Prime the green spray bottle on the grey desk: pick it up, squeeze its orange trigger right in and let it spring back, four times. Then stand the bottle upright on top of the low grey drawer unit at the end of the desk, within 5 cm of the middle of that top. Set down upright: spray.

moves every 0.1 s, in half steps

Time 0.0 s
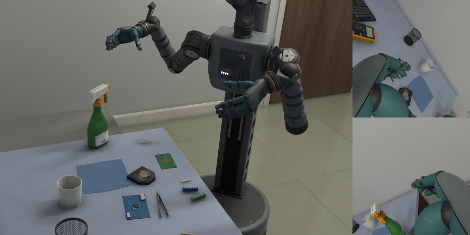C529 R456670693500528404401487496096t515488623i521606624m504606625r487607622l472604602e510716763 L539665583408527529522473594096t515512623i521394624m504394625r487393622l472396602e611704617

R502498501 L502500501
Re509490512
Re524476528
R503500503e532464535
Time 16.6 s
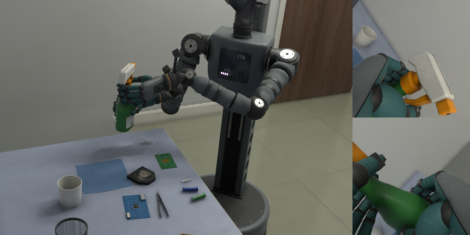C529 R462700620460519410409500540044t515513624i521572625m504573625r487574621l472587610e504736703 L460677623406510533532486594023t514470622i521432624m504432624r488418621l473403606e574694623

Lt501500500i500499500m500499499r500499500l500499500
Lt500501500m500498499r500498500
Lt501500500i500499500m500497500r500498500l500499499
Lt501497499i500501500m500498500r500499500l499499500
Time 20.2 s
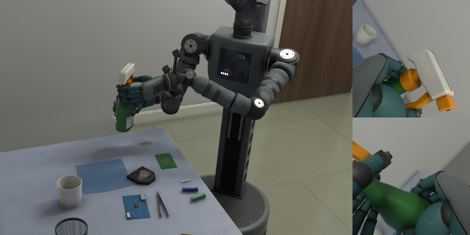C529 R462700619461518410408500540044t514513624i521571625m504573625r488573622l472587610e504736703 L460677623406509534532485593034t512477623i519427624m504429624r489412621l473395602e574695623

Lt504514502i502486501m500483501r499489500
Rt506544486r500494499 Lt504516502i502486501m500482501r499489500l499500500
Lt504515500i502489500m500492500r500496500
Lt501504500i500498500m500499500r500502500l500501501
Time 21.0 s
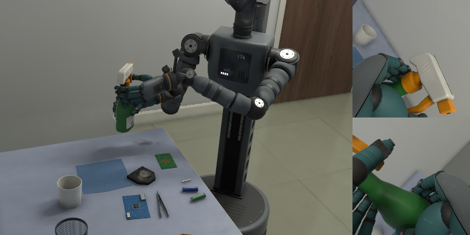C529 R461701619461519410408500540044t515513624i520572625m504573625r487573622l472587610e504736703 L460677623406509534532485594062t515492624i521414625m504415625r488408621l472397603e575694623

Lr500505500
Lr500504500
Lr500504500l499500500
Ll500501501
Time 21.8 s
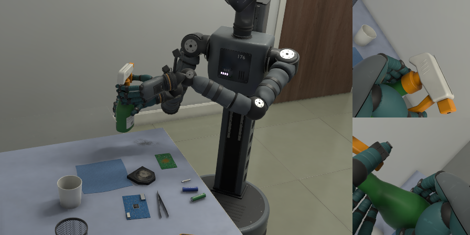C529 R461701619461519410408500540044t515513624i520572625m504573625r487573622l472587610e504736703 L460677623406510534532485594048t515488625i521425625m504425625r487413621l472401605e575694623

Lt500489499i499502500m500499500r500502500l500501500
Lt502474496i499507499m500499499r500503500
Lt503464492i499512497m500503498r501505500l499500500
Lt502471493i500515497r501506500l499498499
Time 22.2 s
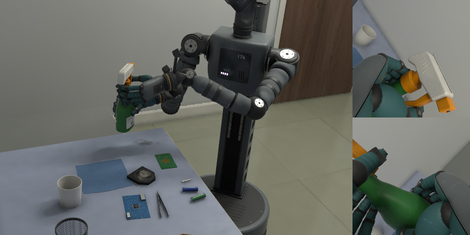C529 R461701619461519410408500540044t515513624i520572625m504573625r487573622l472587610e504736703 L460677623406510534532486594030t515472623i521427625m504426624r488414621l472399604e575694623

Lt503475492i500521495m500510498r500507500l499501501
Lt503480493m500510499r500507500l500501501
Lt504480493i499519496l500502501
Lt504479493r499507499l500505502
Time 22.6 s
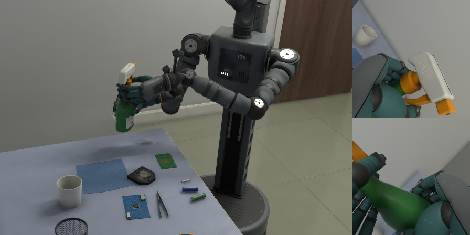C529 R462700619460519410408500540044t514513624i520571625m504573625r487573622l472587610e504736703 L460677623406510533532486594023t514470622i521431624m504433624r488418622l472400605e574695623

Lt505480494r499507499l500506503
Lt503489497i499508498m500502499r500503500l500502501
Lt500499500i500499500m500499500r500499500l500497499
Lt500500499m500498500r500498500l499496498
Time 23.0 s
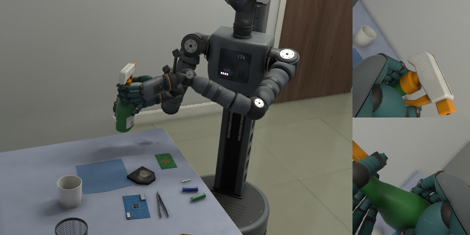C529 R462700619460519410408500540044t514513624i520571625m504573625r487573622l472587610e504736703 L460677623406510533532486594029t513474623i521429624m504431624r488417621l473401605e574695623

Lt501500500i500499500m500498500r500497500l499497498
Lt501497499i500501500m500499500r500498500
Lt502496500i500501500m500498500r500498500
Lt502504500i500494500m500490500r500493500l500498499
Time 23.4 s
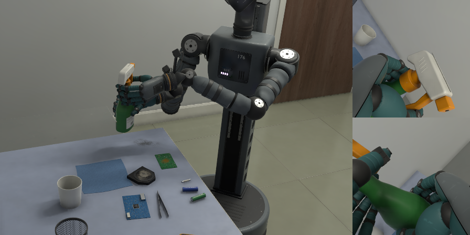C529 R461701619461519410408500540044t514513624i520571625m504573625r487573622l472587610e504736703 L460677623406509534532485594039t513480623i522424625m504427625r488413621l473398603e574695623

Lt503511501i500488500m500484500r500488500
Lt503513501i500488500m501485500r499489500
Lt503512500i499493500m500494500r499497500l499499500
Lt500504500i499500500m500500501r499504500
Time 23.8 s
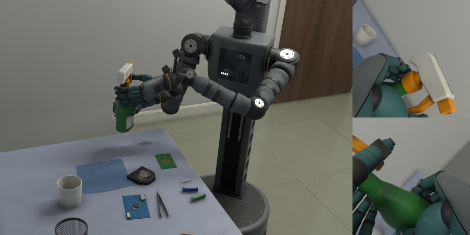C529 R461701619461519410408500540044t515513624i520572625m504573625r487573622l472587610e504736703 L460677623406509534532485594067t516494624i521412625m504413625r487403622l472396602e575694623

Lt499499500r500506500
Lm500502500r500505500
Lr500505500
Lr500505500
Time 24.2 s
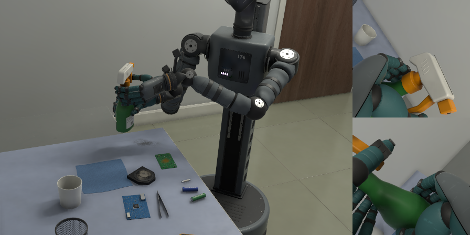C529 R461701619461519410408500540044t515513624i520572625m504573625r487573622l472587610e504736703 L460677623406509534532485594063t515492624i521414625m504415625r487410622l472396602e575694623

Lr500505500l500501501
Ll500502501
L513498498t500506500i500495500m500494500r500496500l500499500
L533496491t500511500i500489500m500488500r500489500e529488479
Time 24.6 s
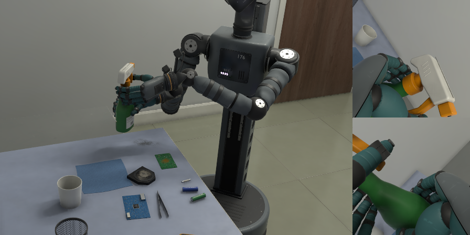C529 R461701619461518410408500540044t515513624i520572625m504573625r487573622l472587610e504736703 L462677623406509534532485594068t515495624i521411625m504412625r487410622l472397603e575695623

R489498513500502500500 L553494483t500516500i500485500m500484500r500482499e550486467
R464498534500506500500 L568492478t500515499i500488500m500484500r500483499e561492467
R442500554500508500500 L572494477m500490500r500491500
R428500563500510500500 L567490480i500496499r500498500
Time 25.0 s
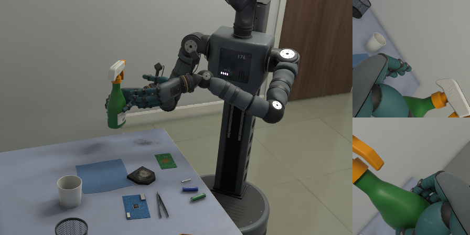C529 R452701627457519412410500544044t515513624i520572625m504573625r487573622l472587610e502736708 L476676617406509533532485594096t515512623i521396625m504394625r487392621l472395602e588693616

R422502568502512501500e470490555 L555492482
R422502570502512501500e470486555 L543496486r500501500e536508494
R422502568500512500500e475486553 L529498491
R422502568500512500500e479486548 L514498497
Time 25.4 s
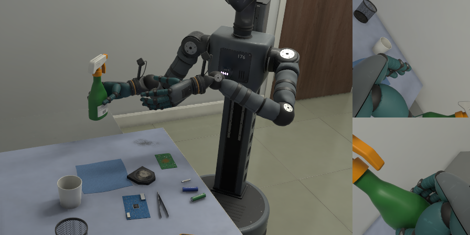C529 R434702642450519416414500551044t515513624i520572625m504573625r487573622l472587610e496733721 L483675615406510534532485594096t515512623i521396625m504394625r487393621l472395602e597694614

R422500568500512500500e482484544
R422500570500512500500e485484541
R424500570500512500500e485484535
R424500570502512501500e485484531 L504500501
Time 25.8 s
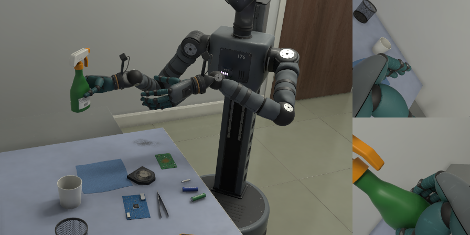C529 R415703658443519420419500558044t515513624i520572625m504573625r487573622l472587610e492729730 L483675615406509534532485594096t515512623i521396625m504394625r487393621l472395602e597694614

R424500568501512503500t503544486m500488497r500494499e484482526
R422502568499512502500e484482522
R424508568500512500500e485484518
R428520565500512500500e490488511
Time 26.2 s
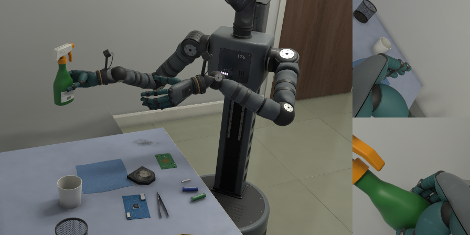C529 R398706672437519425424499564044t514513624i520572625m503573626r487573622l472587610e489725736 L483675615406509534532485594096t515512623i521396625m504394625r487393621l472395602e597694614

R437538558500510500500e497496503
R449560547502508501500e506506494
R465578532502506501500e515518482
R482588519500504500500e524526470
